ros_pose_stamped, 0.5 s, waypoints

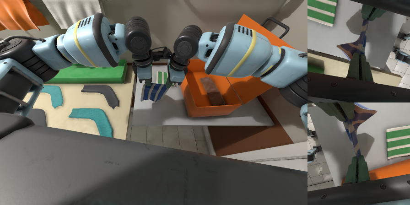R 519 -3 943, 8 17 -98, 98 18 11, 2. L 501 87 961, 13 -8 -99, -98 -18 -11, 3. Base. Head 9 57. Camera 178 11 1307, 53 9 -84, 16 -99 0
right_pose: {position: {x: 0.5194, y: -0.0028, z: 0.9428}, orientation: {x: -0.635, y: -0.767, z: -0.093, w: 0.024}}
right_gripper: {position: 0.0024}
left_pose: {position: {x: 0.5011, y: 0.0870, z: 0.9606}, orientation: {x: -0.763, y: 0.642, z: -0.075, w: 0.011}}
left_gripper: {position: 0.0034}
base: {forward: 0.0000, left: 0.0000, turn_left: 0.000}
head: {pan: 0.162, tilt: 1.001}

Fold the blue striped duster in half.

right_pose: {position: {x: 0.5187, y: 0.0063, z: 0.9405}, orientation: {x: -0.630, y: -0.757, z: -0.128, w: 0.116}}
right_gripper: {position: 0.0001}
left_pose: {position: {x: 0.5026, y: 0.0901, z: 0.9766}, orientation: {x: -0.765, y: 0.642, z: 0.017, w: 0.049}}
left_gripper: {position: 0.0000}
base: {forward: 0.0004, left: -0.0001, turn_left: 0.000}
head: {pan: 0.161, tilt: 1.000}
